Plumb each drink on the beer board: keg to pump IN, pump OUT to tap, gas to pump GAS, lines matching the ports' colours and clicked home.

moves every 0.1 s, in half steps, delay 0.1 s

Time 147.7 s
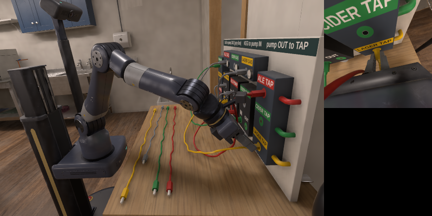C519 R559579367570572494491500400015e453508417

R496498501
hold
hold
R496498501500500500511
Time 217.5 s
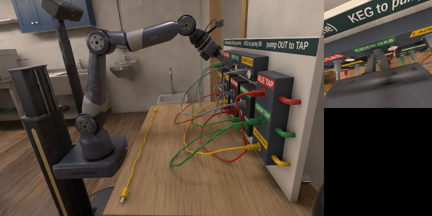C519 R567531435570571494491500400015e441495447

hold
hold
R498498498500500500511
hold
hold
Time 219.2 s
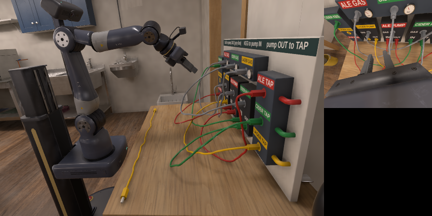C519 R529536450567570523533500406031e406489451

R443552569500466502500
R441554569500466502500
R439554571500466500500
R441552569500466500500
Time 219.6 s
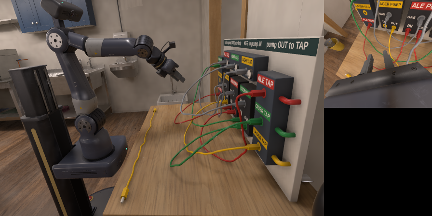C519 R516548466559570540556500417031e399489451

R441552569500466500500
R441552569500466500500
R442552567500468500500
R440554567500466502500
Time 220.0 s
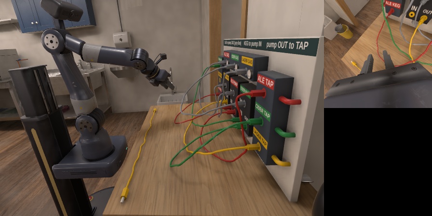C519 R501561483546570554577499436031e395490450

R440552567500466502500
R441552569500466500500
R441552569500466500500
R441554569500466500500
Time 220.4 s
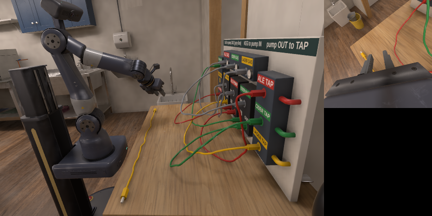C519 R488573499530571564591499458031e397489449

R440554567500466500500
R448556564500466500500
R467564554500466502500
R484566539500470502500
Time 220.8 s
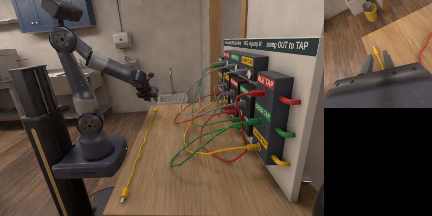C519 R479584510515571569598499479031e408489450

R498556525502478500500
R504536511502486500500
R503516504
hold
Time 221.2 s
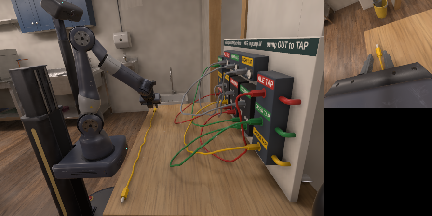C519 R479593514507570571600500491031e421490454

R500498498
hold
hold
R501514508
R501528518498498500500
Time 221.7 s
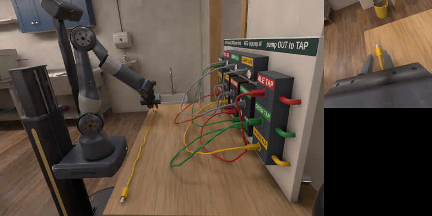C519 R479596516506571570600500491031e422490455

R501534520
R501530516
R499518508
hold
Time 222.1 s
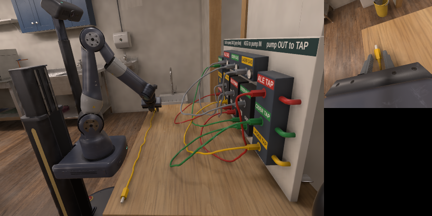C519 R479601519506571570600500492031e428491458

hold
hold
R500498500500500500469
hold
hold
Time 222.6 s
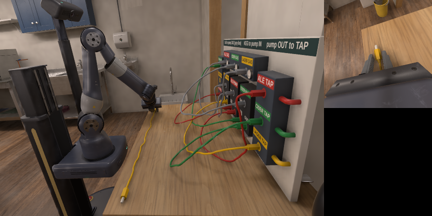C519 R480601519506571570600500492018e428491458

R500500498
hold
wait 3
R500478498
R500454498500504500500
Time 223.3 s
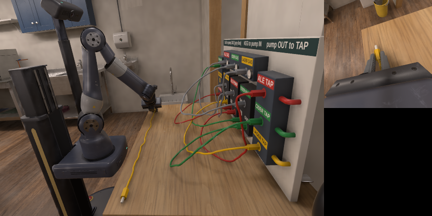C519 R479600519506571570600500492017e427491458

R500430498502514500500
R500414500502526502500
R500404498500532502500
R502404498500536500500
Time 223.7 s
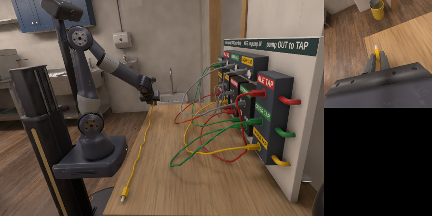C519 R480584519515571569598500478017e408489450

R510412498500536500500
R518418497500538500500
R530434495500538502500
R543446493502538502500
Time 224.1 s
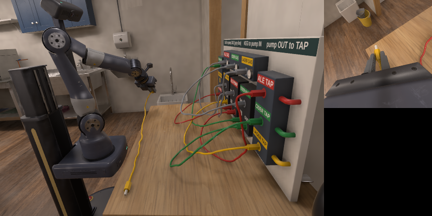C519 R483565518534571562588499452017e395490442

R559464490502536502500
R571476488500538500500
R583488488500538500500
R589498487500536500500
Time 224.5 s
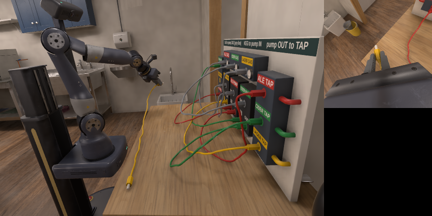C519 R496558516549571550571500430017e400489445

R597502486500538500500
R595502486500538500500
R595502484500538500500
R597500484500538500500
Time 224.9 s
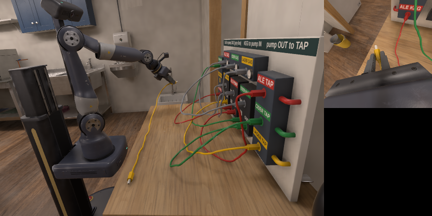C519 R517558514561571535549500413017e414489453

R597500484500538500500
R595502484500538500500
R593502484500538500500
R593502484500538498500
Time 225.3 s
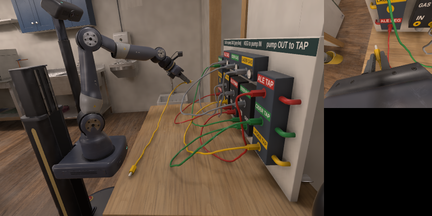C519 R538559511568571516523500403017e430492462

R591504485500536498500
R584506484500534500500
R564504485502528500500
R543502489502518500500
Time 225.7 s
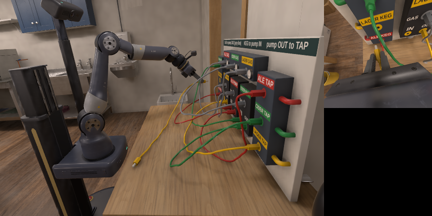C519 R559560507570571496494500400017e445499470

R519500493500508498500
hold
hold
hold
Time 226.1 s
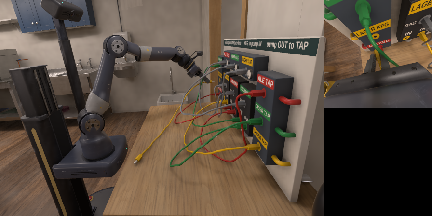C519 R562560507571571494491500400017e447500471

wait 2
R498498498
hold
R497498496
hold
R498498498
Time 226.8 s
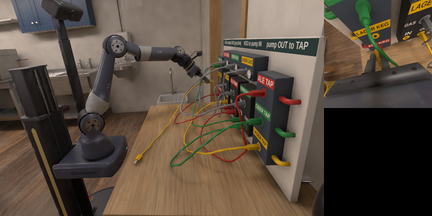C519 R561560506570571494491500400017e447500471

hold
R505494495
R516488489
R524488488
R527490491
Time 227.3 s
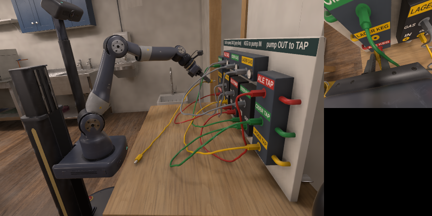C519 R564559505570571494491500400017e449501471

R527494493
R528498495
R528498495
R528496497
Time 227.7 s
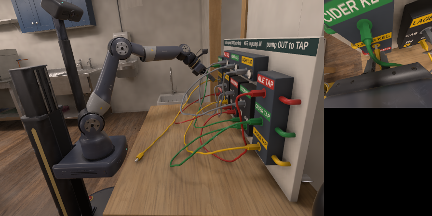C519 R571559504570571493490500400017e454504472

R528496497
R534496496
R532496497
hold
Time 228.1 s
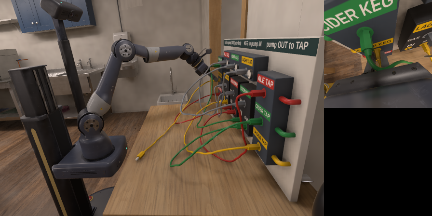C519 R572559504569572493491500400017e456506472

hold
hold
R520496499
R510496498
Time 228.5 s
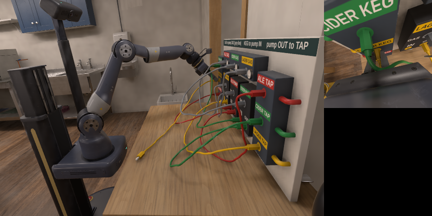C519 R572559504569572494491500400017e456506472

R502496500499500496500
R494496499
R494496499
R493496497
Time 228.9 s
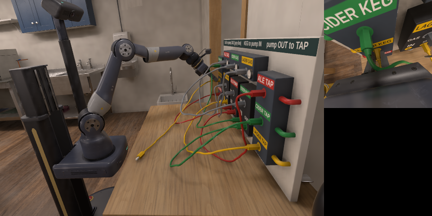C519 R572559504570571493490500400017e455505472

hold
hold
R496496499500500500500 B500500500
hold
hold
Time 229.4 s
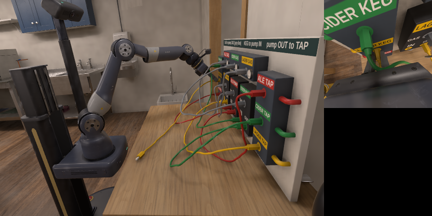C519 R572559504570571493490500400017e455505472

hold
R498498498
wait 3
R498498498500500500510
R498498498500500500509
hold
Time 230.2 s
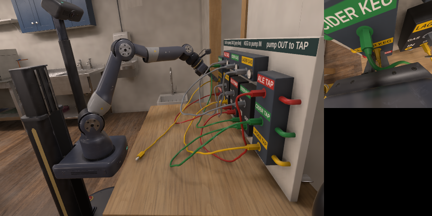C519 R572559504571570493490500400025e455505472

hold
R493496497
R473488498
R451476500500502502505
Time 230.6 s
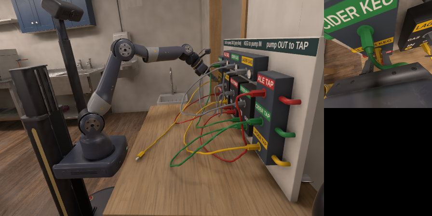C519 R571558504571570493490500400025e453503472

R436454503500512502500
R426434504500520500500
R421424503500526500500
R421420501500530500500
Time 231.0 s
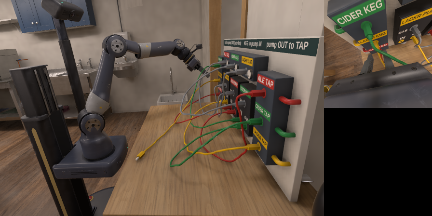C519 R557548505569571486480500402030e442498471

R423420501500532500500
R423422499500532502500
R419432487500536502500
R418450473500538500500
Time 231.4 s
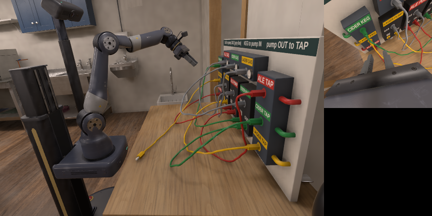C519 R540530505564571470457500410031e435495471

R423476454500538500500
R427500439500538502500
R435522426500536502500
R442540419498534500500
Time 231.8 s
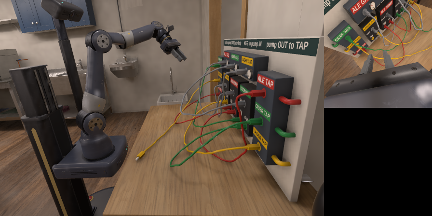C519 R524527495553571453433500425031e427492466

R447550414498534500500
R449552413500532502500
R449552415500530502500
R449554415500532500500
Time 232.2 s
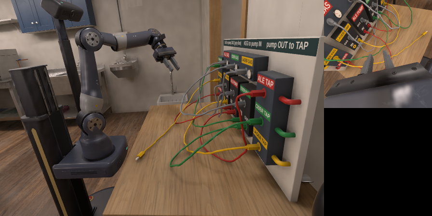C519 R512538477540571441417500444031e420490459

R451554415500532500500
R451552415500532500500
R449550417500530500500
R449554415500532502500
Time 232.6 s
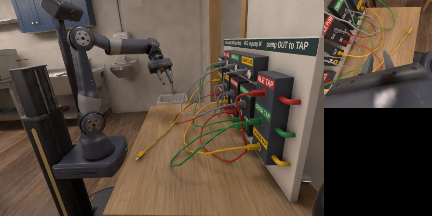C519 R501550458525570434406500465031e415489454

R449554415500532502500
R452552419500530500500
R449552417500530500500
R449552417500530500500
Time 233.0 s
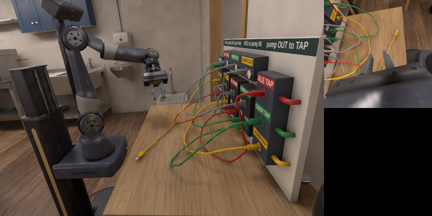C519 R490562440509571430401500488031e412489451

R450550419500530500500
R451552417500532500500
R452552419500532500500
R454556419500532500500
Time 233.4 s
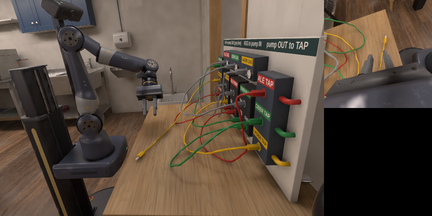C519 R479573421492571430401500512031e412489451

R464564429500530500500
R476572441500528500500
R492560463498522500500
R503544481498514500500
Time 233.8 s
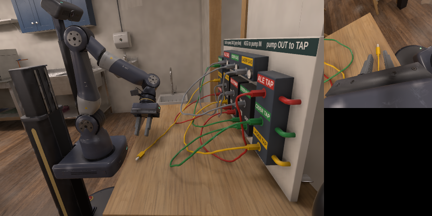C519 R472589407475571434406500535031e424490449

R505522493500506500500
hold
R498500500
R500500500500500500500
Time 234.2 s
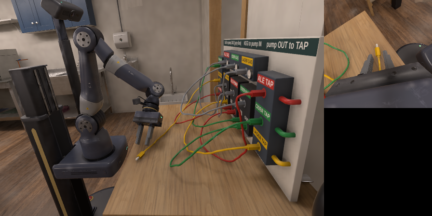C519 R473592406473571434407500538031e428491449

R500500498500502500500
R501506492500506500500
R500512488500510500500
R497522482500510500500
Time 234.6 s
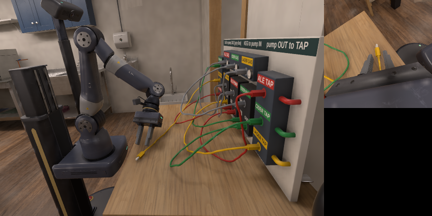C519 R473593405471570435409500540031e431492448

R495530481500508500500
R493530483
R494524487
R497514492
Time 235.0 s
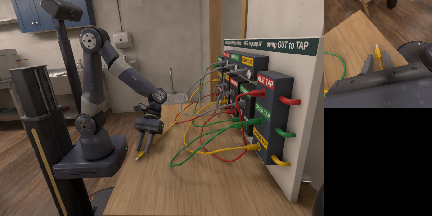C519 R472599401468570437411500545031e436493446

R498504498
hold
R500498500500500500469
hold
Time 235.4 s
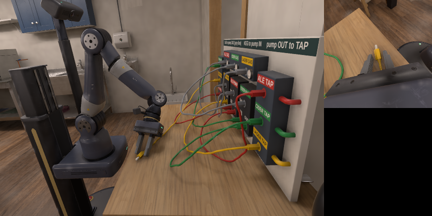C519 R471600401468570437411500545030e437493446

hold
hold
hold
hold
R498478500
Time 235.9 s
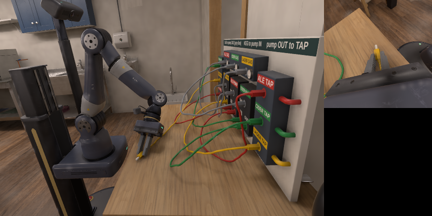C519 R471600401468570437411500545016e437493446

R498454500500496500500
R503434506500484500500
R509430517500472500500
R522448545500466500500
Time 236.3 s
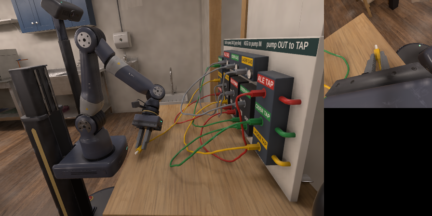C519 R472589402474571434407500537016e423490448

R535474573500464500500
R543488586500462500500
R544490590502462500500
R544490590502462500500
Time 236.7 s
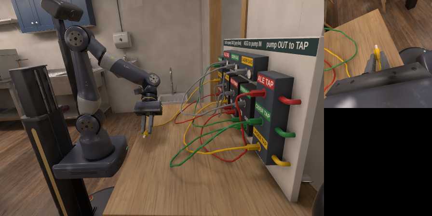C519 R481583420495570429400500507016e418489452

R544490590502462500500
R543492588500462500500
R546492590500460500500
R543492588502462500500
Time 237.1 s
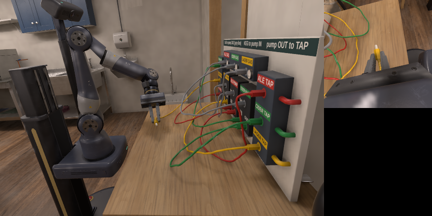C519 R491581440516570431403500477016e418489454

R544490590502462500500
R544490590502462500500
R545492588502462500500
R547492587500462500500
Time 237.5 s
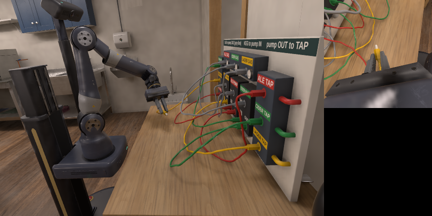C519 R499579458533571437411500453016e420490458

R550490581500462498500
R554492568502462498500
R560494557502462500500
R570494543500460500500
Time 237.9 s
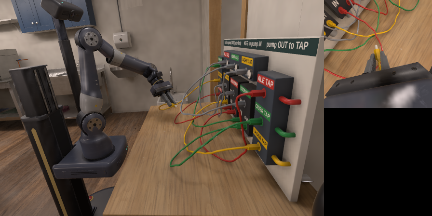C519 R512577476551571451431500428016e424491462

R578496529500460500500
R588498516502462498500
R592500503502462498500
R599500495500460500500
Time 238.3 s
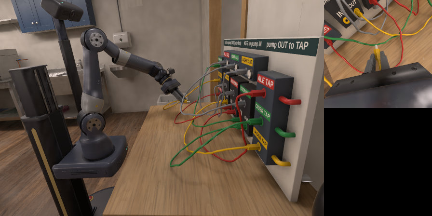C519 R531577481563571468455500411016e430492463

R600500491500462500500
R596500490502464498500
R591498489502464498500
R571498490502472498500
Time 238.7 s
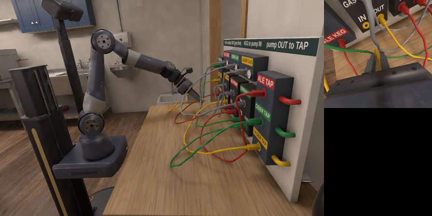C519 R552577479569571487482500402016e441496462

R550498494500482498500
R524498496500490500500
hold
hold
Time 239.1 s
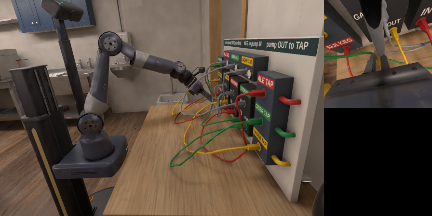C519 R559577479570571494491500400016e445497461

hold
R511494492
R522490488
R527492489
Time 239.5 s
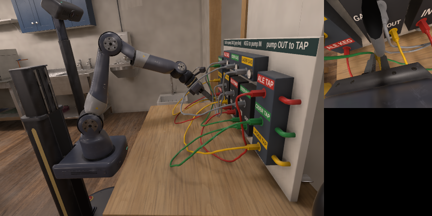C519 R562577477570571494491500400016e446498461

R527494493
R525498494
R523498494
R526498496
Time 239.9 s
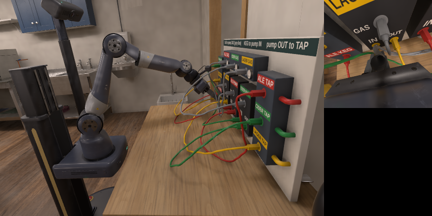C519 R567576477570571494491500400016e451500461

R528498495
R530498495
R534498496
R532498497
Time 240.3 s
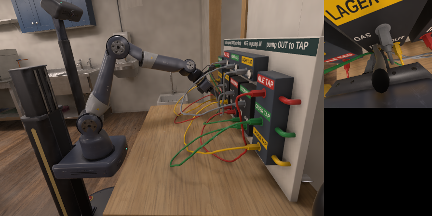C519 R570576476568573494491500400015e454502461

hold
hold
hold
R522498496
R512498498
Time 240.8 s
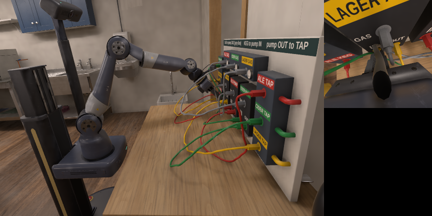C519 R570576476567574494491500400015e454502461

R502498498
R494496499
R494496499
hold
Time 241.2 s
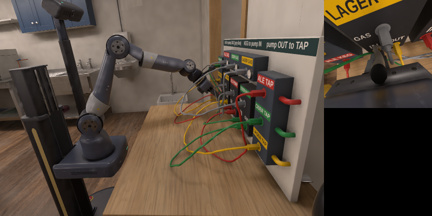C519 R570576476570571494491500400015e452501461

hold
R493496497500500498511
hold
hold
